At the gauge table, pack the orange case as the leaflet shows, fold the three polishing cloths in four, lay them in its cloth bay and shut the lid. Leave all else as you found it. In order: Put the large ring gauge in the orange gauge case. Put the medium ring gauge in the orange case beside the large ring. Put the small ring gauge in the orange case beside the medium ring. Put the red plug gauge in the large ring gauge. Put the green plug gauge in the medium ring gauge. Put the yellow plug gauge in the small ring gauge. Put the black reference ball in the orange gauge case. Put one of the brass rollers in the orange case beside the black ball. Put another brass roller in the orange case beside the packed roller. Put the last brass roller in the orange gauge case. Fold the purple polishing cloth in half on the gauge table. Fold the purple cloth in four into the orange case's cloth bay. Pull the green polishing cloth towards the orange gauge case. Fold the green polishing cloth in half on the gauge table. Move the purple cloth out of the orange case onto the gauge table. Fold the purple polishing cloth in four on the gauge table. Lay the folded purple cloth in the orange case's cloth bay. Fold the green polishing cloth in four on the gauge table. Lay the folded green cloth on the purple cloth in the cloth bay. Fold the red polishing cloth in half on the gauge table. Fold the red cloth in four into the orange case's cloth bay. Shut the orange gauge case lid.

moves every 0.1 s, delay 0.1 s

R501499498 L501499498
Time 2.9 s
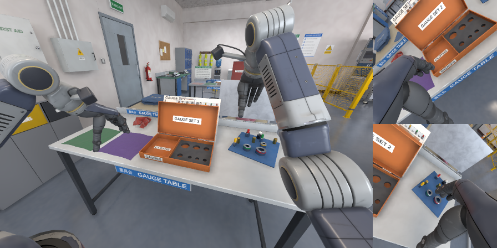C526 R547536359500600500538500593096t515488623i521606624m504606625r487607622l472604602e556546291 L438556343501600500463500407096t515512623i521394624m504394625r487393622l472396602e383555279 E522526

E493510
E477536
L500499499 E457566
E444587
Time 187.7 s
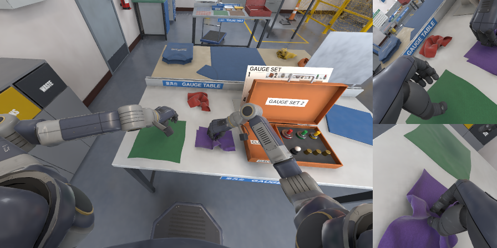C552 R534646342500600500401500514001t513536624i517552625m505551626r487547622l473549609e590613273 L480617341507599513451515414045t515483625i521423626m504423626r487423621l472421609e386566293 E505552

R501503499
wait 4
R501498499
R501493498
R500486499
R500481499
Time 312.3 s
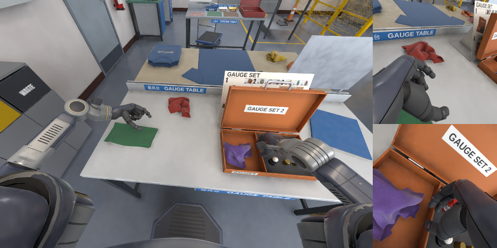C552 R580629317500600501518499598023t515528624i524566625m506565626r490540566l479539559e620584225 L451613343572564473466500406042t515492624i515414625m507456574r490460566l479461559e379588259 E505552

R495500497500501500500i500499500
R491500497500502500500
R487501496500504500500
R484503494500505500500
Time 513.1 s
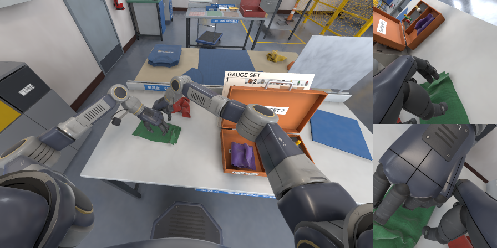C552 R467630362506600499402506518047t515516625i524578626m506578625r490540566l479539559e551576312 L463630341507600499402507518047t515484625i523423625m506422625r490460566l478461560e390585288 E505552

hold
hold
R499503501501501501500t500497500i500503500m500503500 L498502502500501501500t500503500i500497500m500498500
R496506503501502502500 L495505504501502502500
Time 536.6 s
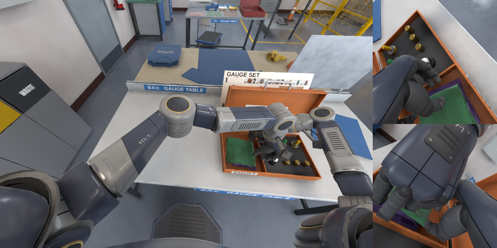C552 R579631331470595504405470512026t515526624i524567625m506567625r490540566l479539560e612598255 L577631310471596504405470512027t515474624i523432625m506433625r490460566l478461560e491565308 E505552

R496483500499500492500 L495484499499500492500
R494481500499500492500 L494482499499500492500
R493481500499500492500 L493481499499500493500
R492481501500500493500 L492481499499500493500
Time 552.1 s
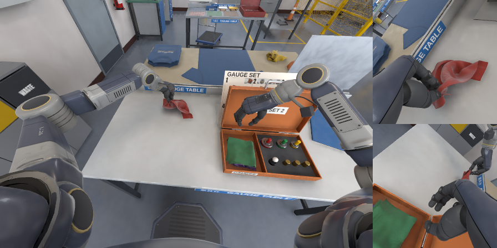C552 R559603334500600500401500512026t515526624i524567625m506567625r490540566l479539560e617578269 L475619385500600499448499414000t512458624i520448626m506453624r490457556l478458551e404565310 E505552

L499477487501504500500e493489496
L499476485500504500500e492488495
L499477486500504500500
L499477485500505500500
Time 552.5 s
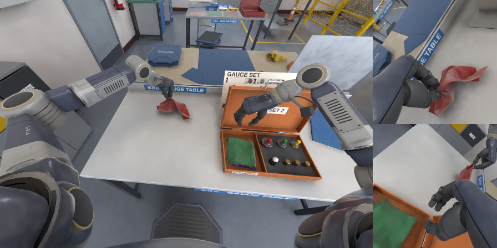C552 R559603334500600500401500512026t515526624i524567625m506567625r490540566l479539560e617578270 L475609380500600500443500418000t512458624i520448626m506453624r490457556l478458551e401560308 E505552

L499477485500505500500
L498478484500504500500
L498478484500504500500
L498479483500504500500e495489495
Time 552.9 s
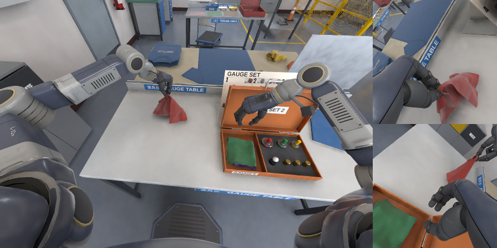C552 R559603334500600500401500512026t515526624i524567625m506567625r490540566l479539560e617578270 L474599374500600501438500422000t512458624i520448626m506453624r490457556l478458551e397556305 E505552

L498480482499503500500e494489494
L498479482500503500500e493492493
L497480482500504500500e494491493
L498481481500504500500
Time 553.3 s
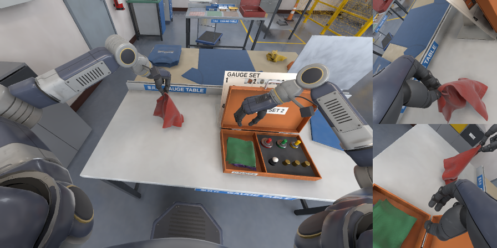C552 R559603334500600500401500512026t515526624i524567625m506567625r490540566l479539560e617578270 L474590367500600501434500425000t512458624i520448626m506453624r490457556l478458551e394552302 E505552

L498480481499503500500
L498480481499503500500
L497480481500503500500
L498480481500503500500
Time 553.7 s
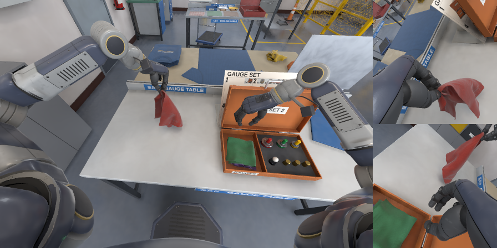C552 R559603334500600500401500512026t515526624i524567625m506567625r490540566l479539560e617578270 L473581359500600500430500428000t512458624i520448626m506453624r490457556l478458551e391548298 E505552

L498479482500503500500
L499479482499503500500
L499480482499503500500e499502500
L499482484500502500500e500506502
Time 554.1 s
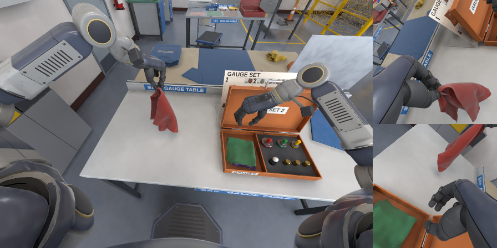C552 R559603334500600500401500512026t515526624i524567625m506567625r490540566l479539560e617578270 L472572351500600500427500431000t512458624i520448626m506453624r490457556l478458551e389545295 E505552

L499484487500502500500e501506503
L499488490e502503503
L500491492e503503504
hold
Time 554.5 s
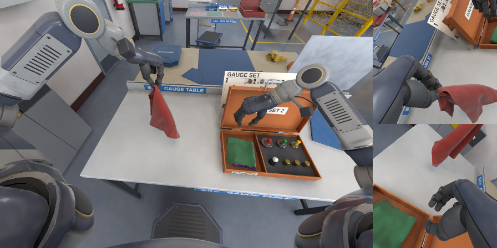C552 R559603334500600500401500512026t515526624i524567625m506567625r490540566l479539560e617578270 L472566346500600500426500433000t512458624i520448626m506453624r490457556l478458551e389548296 E505552

hold
hold
hold
hold
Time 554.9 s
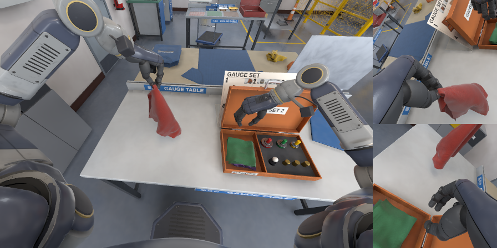C552 R559603334500600500401500512026t515526624i524567625m506567625r490540566l479539560e617578270 L472566346500600500426500433000t512458624i520448626m506453624r490457556l478458551e389548296 E505552

hold
hold
hold
hold
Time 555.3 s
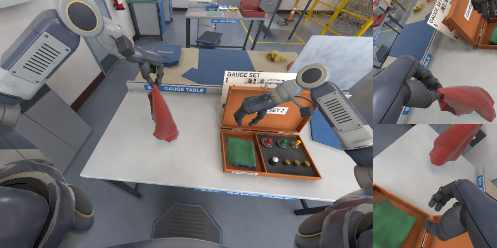C552 R559603334500600500401500512026t515526624i524567625m506567625r490540566l479539560e617578270 L472566346500600500426500433000t512458624i520448626m506453624r490457556l478458551e389548296 E505552

hold
hold
hold
hold
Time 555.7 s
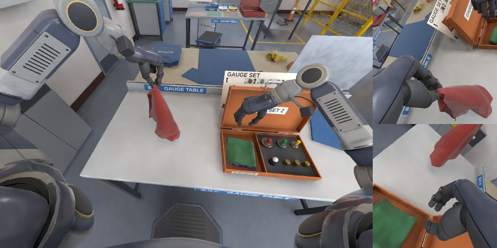C552 R559603334500600500401500512026t515526624i524567625m506567625r490540566l479539560e617578270 L472566346500600500426500433000t512458624i520448626m506453624r490457556l478458551e389548296 E505552

hold
hold
hold
hold
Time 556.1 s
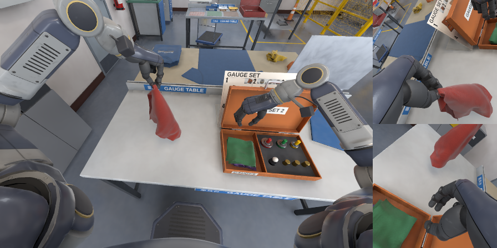C552 R559603334500600500401500512026t515526624i524567625m506567625r490540566l479539560e617578270 L472566346500600500426500433000t512458624i520448626m506453624r490457556l478458551e389548296 E505552

hold
hold
hold
hold
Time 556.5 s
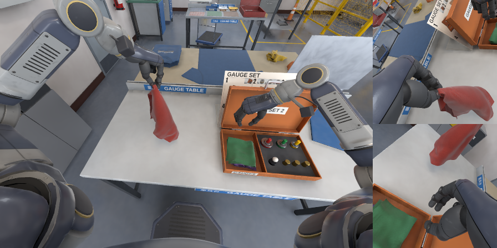C552 R559603334500600500401500512026t515526624i524567625m506567625r490540566l479539560e617578270 L472566346500600500426500433000t512458624i520448626m506453624r490457556l478458551e389548296 E505552

hold
hold
hold
hold
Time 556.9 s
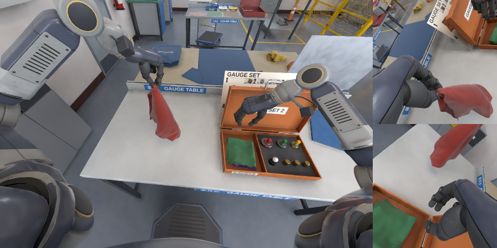C552 R559603334500600500401500512026t515526624i524567625m506567625r490540566l479539560e617578270 L472566346500600500426500433000t512458624i520448626m506453624r490457556l478458551e389548296 E505552

hold
hold
hold
hold
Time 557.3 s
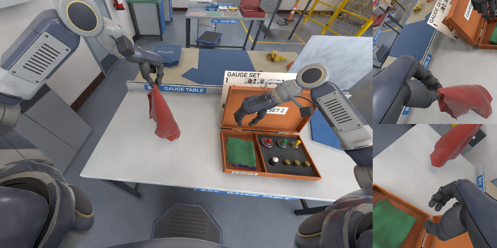C552 R559603334500600500401500512026t515526624i524567625m506567625r490540566l479539560e617578270 L472566346500600500426500433000t512458624i520448626m506453624r490457556l478458551e389548296 E505552

hold
hold
hold
hold
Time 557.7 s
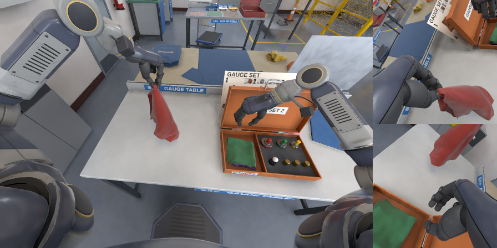C552 R559603334500600500401500512026t515526624i524567625m506567625r490540566l479539560e617578270 L472566346500600500426500433000t512458624i520448626m506453624r490457556l478458551e389548296 E505552

hold
hold
hold
hold
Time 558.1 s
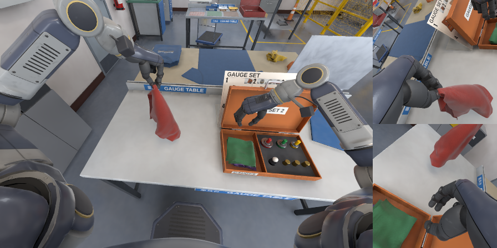C552 R559603334500600500401500512026t515526624i524567625m506567625r490540566l479539560e617578270 L472566346500600500426500433000t512458624i520448626m506453624r490457556l478458551e389548296 E505552

hold
hold
hold
hold
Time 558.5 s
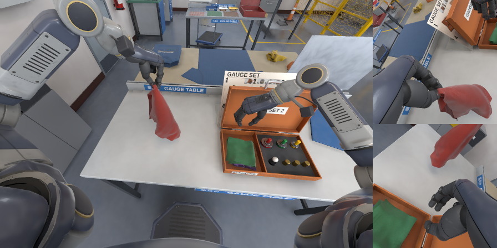C552 R559603334500600500401500512026t515526624i524567625m506567625r490540566l479539560e617578270 L472566346500600500426500433000t512458624i520448626m506453624r490457556l478458551e389548296 E505552

hold
hold
hold
hold
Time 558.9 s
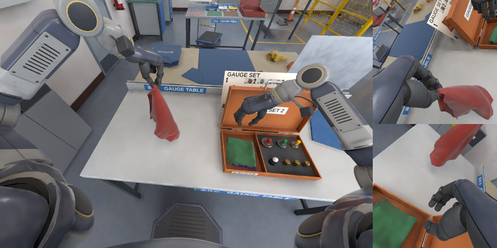C552 R559603334500600500401500512026t515526624i524567625m506567625r490540566l479539560e617578270 L472566346500600500426500433000t512458624i520448626m506453624r490457556l478458551e389548296 E505552

hold
L505499499500504500500
L511499500500507500500
L516500501500510500500
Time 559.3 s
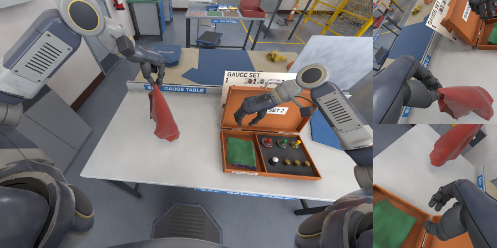C552 R559603334500600500401500512026t515526624i524567625m506567625r490540566l479539560e617578270 L473566346500600500423500436000t512458624i520448626m506453624r490457556l478458551e390548297 E505552

L519500502500512500500
L521500501500513499500
L520500501500513499500
L518500501500513500500
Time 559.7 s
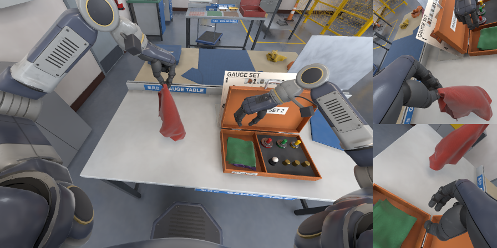C552 R559603334500600500401500512026t515526624i524567625m506567625r490540566l479539560e617578270 L483566347500600500412500453000t512458624i520448626m506453624r490457556l478458551e398550305 E505552

L518501501500513500500e516501513
L518501500501513500500e516500512
L517500500501513499500
L515501500500513499500
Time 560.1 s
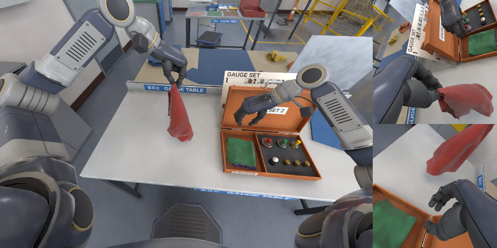C552 R559603334500600500401500512026t515526624i524567625m506567625r490540566l479539560e617578270 L490567347500600500405500470000t513458624i520448626m506453624r490457556l478458551e403551309 E505552

L515501500500512500500
L514501499500512500500
L514502499500513500500
L513502498500513500500
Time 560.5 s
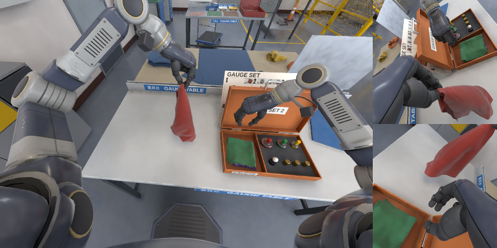C552 R558603334500600500401500512026t515526624i524567625m506567625r490540566l479539560e617578270 L497568348500600500401500489000t513458624i520448626m506453624r490457556l478458551e410552314 E505552

L512502498500513500500
L512504498500514500500e516500507
L512506498500515500500
L512508498500516500500
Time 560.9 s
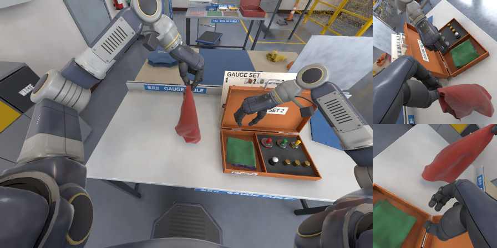C552 R558603334500600500401500512026t515526624i524567625m506567625r490540566l479539560e617578269 L503569348500600500400500510000t513458624i520448626m506453624r490457556l478458551e418553318 E505552

L511511498500516500500
L510512498500514500500
L508513498500512500500
L505513498501510500500
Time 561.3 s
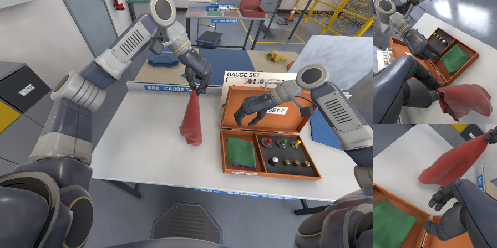C552 R558603334500600500401500512026t515526624i524567625m506567625r490540566l479539560e617578269 L508575347500600499405500532000t513459624i520447626m506453624r490457556l478458551e426556321 E505552

L502513498501507500500
L495514497500504500500
L489515497e490509497
L483517496500501500500e484509495
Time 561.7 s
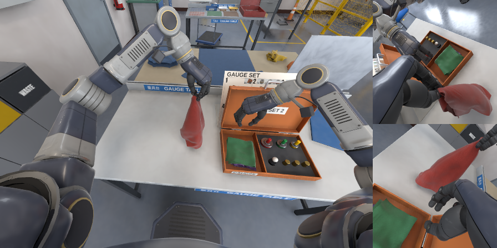C552 R558603334500600500401500512026t515526624i524567625m506567625r490540566l479539560e616578269 L507581347500600500409500541000t513459624i520447626m506453624r490457556l478458551e428559321 E505552

L479517495500502500500
L476518495
L475518495
L477517495
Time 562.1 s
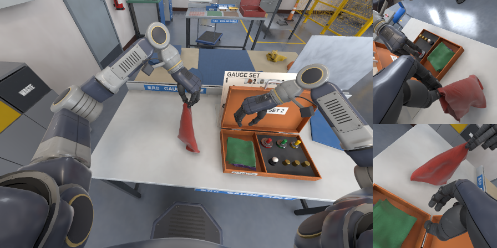C552 R558603334500600500401500512026t515526624i524567625m506567625r490540566l479539560e617578269 L498589345500600500410500543000t513459624i520447626m506453624r490457556l478458551e420565318 E505552

L479517495
L479517495
L480516495500501500500e485510490
L480516495e486509490
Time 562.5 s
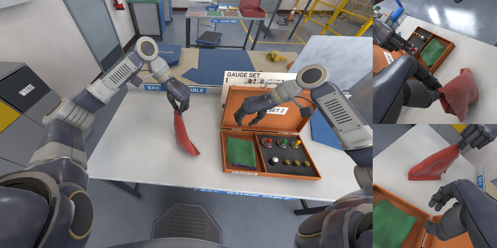C552 R558603334500600500401500512026t515526624i524567625m506567625r490540566l479539560e617578269 L489597343500600500410500543000t513459624i520447626m506453624r490457556l478458551e412572314 E505552

L480516496e487512489
L480516495e487512488
L480516495e487510488
L480516495
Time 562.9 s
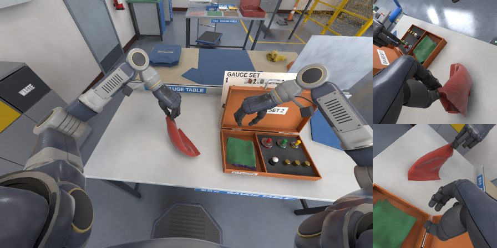C552 R559603334500600500401500512026t515526624i524567625m506567625r490540566l479539560e617578270 L481604341500600500410500543000t513459624i520447626m506453624r490457556l478458551e405576308 E505552

L480516495
L480515496
L480515496
L480515495
